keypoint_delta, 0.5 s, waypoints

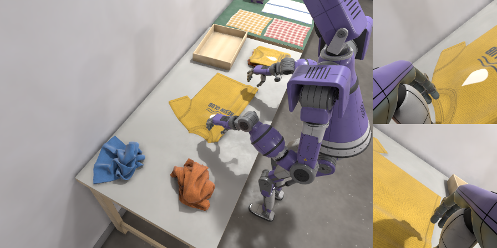R 382 1016 1124, -17 98 12, -80 -20 56, 44, tips 15 17 125, 21 76 126, 4 76 125, -12 76 122. L 148 1017 788, -17 98 12, 80 20 -56, 44, tips 15 -17 124, 21 -76 126, 4 -77 125, -12 -76 122. Base. Camera 1091, 0 78 63, 100 0 0

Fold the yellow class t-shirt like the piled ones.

R366499594539494472530516479t500500500i500500500 L365499593540494473530516480t500500500i500499499m500499500 B500500500
